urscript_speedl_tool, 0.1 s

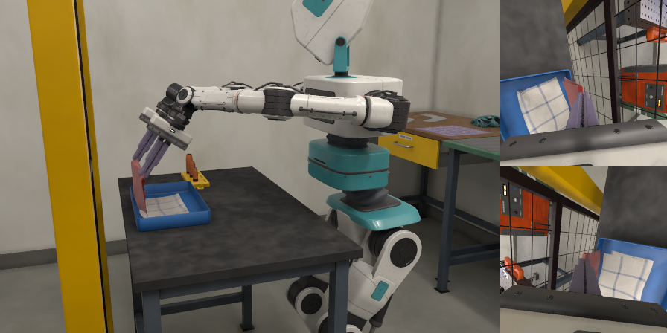R -394 349 1577, -55 82 -17, 78 58 24, 2. L -320 348 1360, -54 82 -17, -78 -57 -25, 3. Base. Camera 1313, 0 24 97, 100 1 0

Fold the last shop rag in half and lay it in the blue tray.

speedl(in_tool([0.000, 0.000, 0.000, 0.00, 0.00, 0.00]), a=5) # right
rq_move(247) # right
speedl(in_tool([0.000, 0.000, 0.000, 0.00, 0.00, 0.00]), a=5) # left
rq_move(247) # left
set_base([0.000, 0.000, 0.00])
